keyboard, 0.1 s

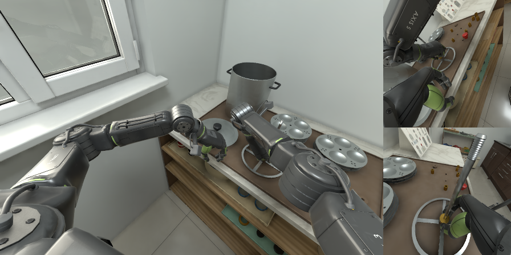R 299 527 408, 31 91 27, 49 9 -87, 22, tips 14 29 124, 23 66 125, 6 66 125, -10 43 56, -22 42 51. L 78 491 360, 0 100 0, -98 0 -19, 24, tips 15 -27 124, 24 -66 125, 6 -66 125, -10 -40 66, -21 -39 60. Base. Camera 1438, 0 68 73, 100 0 0

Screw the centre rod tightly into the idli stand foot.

R> z2 thumb 0 -4 1 index 0 3 0 middle 0 3 1
